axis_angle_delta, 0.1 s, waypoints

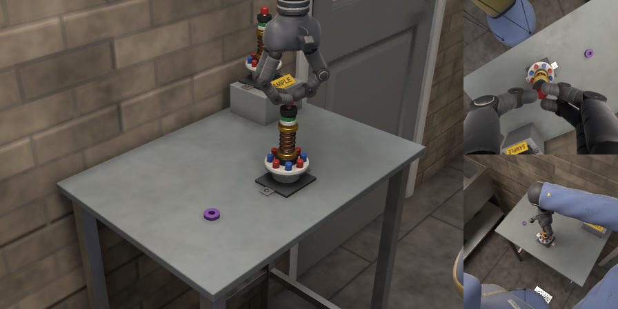R 569 45 193, 0 -1 -100, 58 81 -1, 3, tips 0 -16 159, 15 9 160, -15 10 161. Camera -57 929 686, 57 -65 -50, -75 -66 -1

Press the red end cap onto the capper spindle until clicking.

position: 0.0 -0.1 -0.3; rotation: -1.00 0.01 -0.07 0.4; gripper: 0.0; thumb: 0.0 1.1 -0.7; index: 0.0 -0.8 -0.4; middle: 0.0 -0.9 -0.5
